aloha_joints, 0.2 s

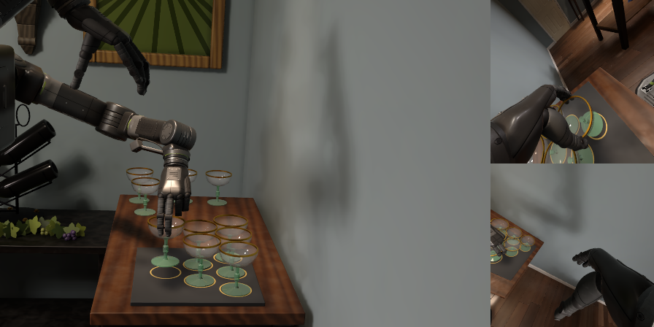R joints 119 68 -71 118 -88 101 -131, 373 -292 501, 0 0 -100, 100 0 0, 96, tips 15 -12 123, 21 106 124, 4 106 125, -13 107 122, -28 104 102. L joints 63 26 -70 86 87 -65 -40, 462 11 136, 1 -1 -100, 0 100 -1, 83, tips 15 2 125, 24 -96 125, 6 -95 125, -10 -42 56, -22 -42 51. Torso joints 331. Camera 559 -1388 641, 6 97 -24, 100 -4 6
[1.095, 0.462, -1.214, 1.507, 1.524, -1.127, -0.703, 0.86, 0.015, 0.002, 0.125, 0.024, -0.096, 0.125, 0.006, -0.095, 0.125, -0.010, -0.042, 0.056, -0.022, -0.042, 0.051, 2.083, 1.179, -1.242, 2.051, -1.536, 1.765, -2.278, 1.00, 0.015, -0.012, 0.123, 0.021, 0.106, 0.124, 0.004, 0.106, 0.125, -0.013, 0.107, 0.122, -0.028, 0.104, 0.102, 0.331]

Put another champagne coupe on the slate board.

[1.076, 0.454, -1.224, 1.486, 1.504, -1.112, -0.722, 0.70, 0.016, -0.013, 0.126, 0.023, -0.085, 0.126, 0.006, -0.090, 0.125, -0.011, -0.043, 0.056, -0.021, -0.042, 0.051, 2.083, 1.179, -1.242, 2.051, -1.535, 1.765, -2.278, 1.00, 0.015, -0.012, 0.123, 0.021, 0.106, 0.124, 0.004, 0.106, 0.125, -0.013, 0.107, 0.122, -0.028, 0.104, 0.102, 0.331]
